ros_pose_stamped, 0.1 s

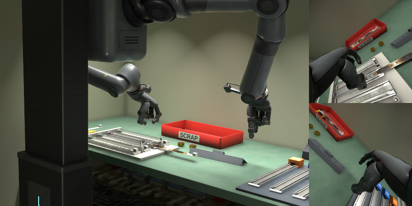R 477 -316 991, -1 0 -100, 97 22 -1, 46, tips 17 4 122, 27 89 124, 6 44 75, -13 40 66. L 410 107 959, -1 -1 -100, -100 -7 1, 18, tips 17 -22 108, 26 -70 109, 6 -44 75, -13 -40 67. Base. Camera -890 -1035 1331, 75 64 -16, 65 -76 2
right_pose: {position: {x: 0.4766, y: -0.3160, z: 0.9908}, orientation: {x: -0.623, y: -0.782, z: 0.003, w: 0.002}}
right_gripper: {position: 0.0462}
right_thumb: {thumb_x: 0.0169, thumb_y: 0.0036, thumb_z: 0.1223}
right_index: {index_x: 0.0274, index_y: 0.0888, index_z: 0.1236}
right_middle: {middle_x: 0.0056, middle_y: 0.0437, middle_z: 0.0746}
right_ring: {ring_x: -0.0131, ring_y: 0.0405, ring_z: 0.0662}
left_pose: {position: {x: 0.4096, y: 0.1066, z: 0.9591}, orientation: {x: 0.732, y: -0.681, z: -0.002, w: 0.008}}
left_gripper: {position: 0.0178}
left_thumb: {thumb_x: 0.0171, thumb_y: -0.0224, thumb_z: 0.1076}
left_index: {index_x: 0.0260, index_y: -0.0697, index_z: 0.1088}
left_middle: {middle_x: 0.0056, middle_y: -0.0437, middle_z: 0.0748}
left_ring: {ring_x: -0.0131, ring_y: -0.0404, ring_z: 0.0670}
base: {forward: 0.0000, left: 0.0000, turn_left: 0.000}

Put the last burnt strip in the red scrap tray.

right_pose: {position: {x: 0.4806, y: -0.3232, z: 0.9929}, orientation: {x: -0.647, y: -0.763, z: 0.004, w: 0.005}}
right_thumb: {thumb_x: 0.0166, thumb_y: 0.0037, thumb_z: 0.1230}
right_index: {index_x: 0.0278, index_y: 0.0880, index_z: 0.1238}
right_middle: {middle_x: 0.0056, middle_y: 0.0439, middle_z: 0.0744}
right_ring: {ring_x: -0.0135, ring_y: 0.0402, ring_z: 0.0655}
left_pose: {position: {x: 0.4049, y: 0.0471, z: 0.9590}, orientation: {x: 0.753, y: -0.658, z: -0.002, w: 0.008}}
left_gripper: {position: 0.0187}
left_thumb: {thumb_x: 0.0171, thumb_y: -0.0216, thumb_z: 0.1071}
left_index: {index_x: 0.0261, index_y: -0.0692, index_z: 0.1089}
left_middle: {middle_x: 0.0056, middle_y: -0.0433, middle_z: 0.0750}
left_ring: {ring_x: -0.0131, ring_y: -0.0400, ring_z: 0.0660}
